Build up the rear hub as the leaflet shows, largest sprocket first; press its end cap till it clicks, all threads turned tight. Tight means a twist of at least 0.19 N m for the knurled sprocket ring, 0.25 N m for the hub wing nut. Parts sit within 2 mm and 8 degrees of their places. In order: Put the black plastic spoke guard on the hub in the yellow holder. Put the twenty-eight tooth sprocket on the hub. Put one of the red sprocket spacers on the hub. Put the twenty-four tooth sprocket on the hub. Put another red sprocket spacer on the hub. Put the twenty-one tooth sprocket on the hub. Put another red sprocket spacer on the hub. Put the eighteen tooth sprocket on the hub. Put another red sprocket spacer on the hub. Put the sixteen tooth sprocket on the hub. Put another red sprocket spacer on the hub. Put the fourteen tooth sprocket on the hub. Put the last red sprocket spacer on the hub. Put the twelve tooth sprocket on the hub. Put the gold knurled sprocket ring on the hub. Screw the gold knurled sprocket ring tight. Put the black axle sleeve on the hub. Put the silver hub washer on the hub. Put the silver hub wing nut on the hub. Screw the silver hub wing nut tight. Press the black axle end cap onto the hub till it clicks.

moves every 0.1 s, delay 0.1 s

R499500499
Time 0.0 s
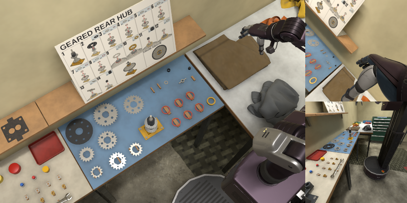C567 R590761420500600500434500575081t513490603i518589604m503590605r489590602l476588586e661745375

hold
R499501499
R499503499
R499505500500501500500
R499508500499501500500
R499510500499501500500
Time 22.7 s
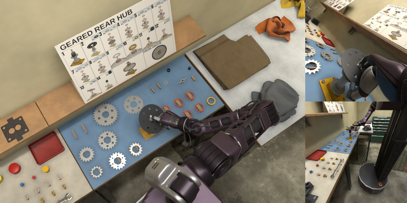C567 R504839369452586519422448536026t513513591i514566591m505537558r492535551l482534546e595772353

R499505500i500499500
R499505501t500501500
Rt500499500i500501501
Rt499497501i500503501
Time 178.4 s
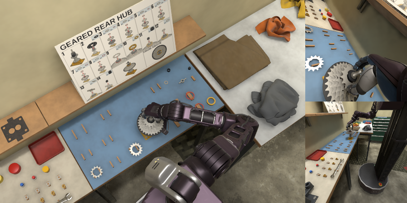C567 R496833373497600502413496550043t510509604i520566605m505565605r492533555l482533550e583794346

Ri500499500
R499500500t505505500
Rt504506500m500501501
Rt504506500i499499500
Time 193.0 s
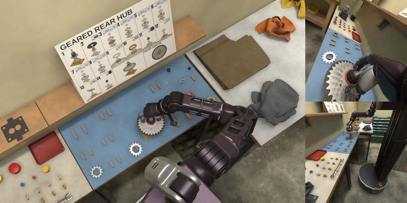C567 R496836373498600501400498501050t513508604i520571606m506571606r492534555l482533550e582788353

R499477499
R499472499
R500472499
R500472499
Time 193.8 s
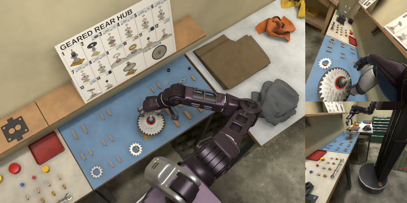C567 R496818373498600501400498501050t513508604i520571606m506571606r492534555l482533550e584781358

hold
Ri499501500m499499499
Rt500496501i498505501m499490497
Rt500489500i496512500m499474483
Rt500485499i495515498m500470468
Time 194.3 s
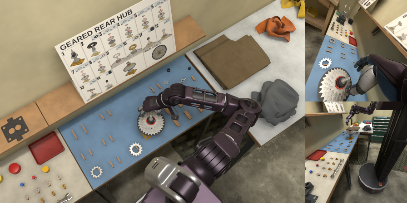C567 R496818373498600501400498501051t513505605i519574606m505564603r492534555l482533550e584781358

Rt500486498i494512497m500478466
Ri496507498m501491478
hold
Rm500499495
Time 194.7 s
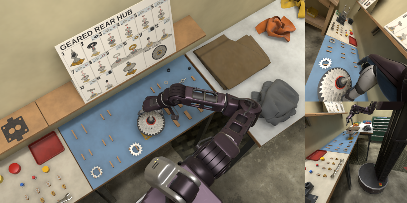C567 R496818373498600501400498501060t512490603i513589604m505536567r492534555l482533550e584781358

Rm500500496
R499499499500501500500t500505501i500495501
R499490498499507501500t500511499i500489498
R498481496498513502500t500514493i500485491
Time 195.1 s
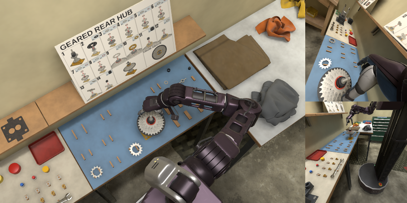C567 R496818373498600501400498502056t513492604i513586605m505536563r492534555l482533550e584781358

R495480490498517502500t500513488i500486487e500505497
R492485484498518502500t500510489i500490490e496514494
R489497477497519503500t501511493i501490495e492521490
R486508471497519503500t501511497i501490499e490522490
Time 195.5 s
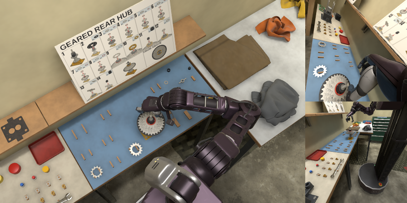C567 R493811368494600499404495527030t513509593i513568592m505536563r492534555l482533550e583783357

R485520469497518503500i501489500e488523489
R485528470498518503500t501509499i501495500e487530480
R487535473498518503500t500504500
R489538476498518503500t500503498i501494497m500500498r500500499l501500499
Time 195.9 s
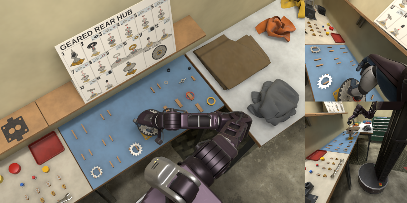C567 R487820356489599497415492551013t514521591i514557592m505536563r492534555l482533550e578794351

R490541479497519503500t500499500i500498500m500501500r500500501l501500500
R491543481498519503500t501501500
R492544484498518503500t501504499i501496499m500501500r500501500e492525445
R494544486498518502500t500502500i500501500m500500501r500501500
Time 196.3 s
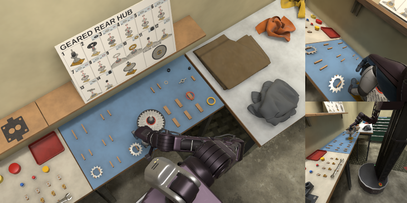C567 R483837348483599496432491573011t514522590i515555591m505537562r492534556l482533550e573809332

R495541488498518502500
R496535491498518503500
R498527494498518503500i500501501r500499500
R499521496498518502500
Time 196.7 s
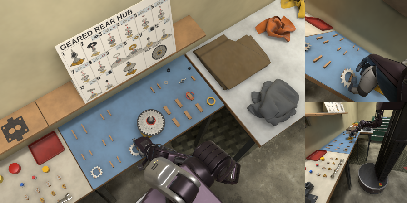C567 R481853343479598498454492588010t514524590i515555591m505537563r492534556l482533550e569815311

R498516497498515502500e489504479
R498512498499511502500e493502490
R499507500499506501500e496501497
R499503500e498501499
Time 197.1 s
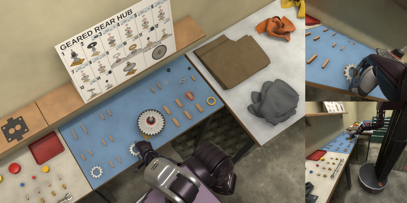C567 R481860342475597500472493596010t514524590i515556592m505537563r492533556l482533550e564817302

Re499500500
hold
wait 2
R498507499
R497513499
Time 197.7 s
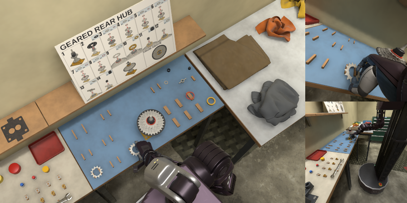C567 R481860342475597499472494596010t514524590i515556592m505537563r492533556l482533550e564817302

R496516499
R495514500
R496511500
R498506500
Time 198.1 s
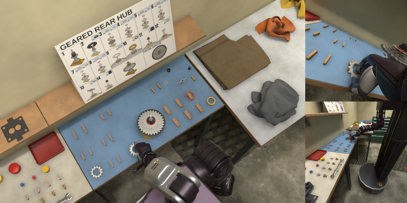C567 R480866342475597499472494596010t514524590i515556592m505537563r492533556l482533550e562818301

R499503499
Ri499500500
hold
Rt500505500i500495500
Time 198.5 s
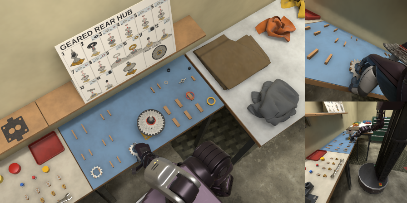C567 R479867342475597500472493596010t514524590i515555592m505537563r492533556l482533550e561818301

hold
Ri500495500
Ri500495500
Rt500497500i500499500
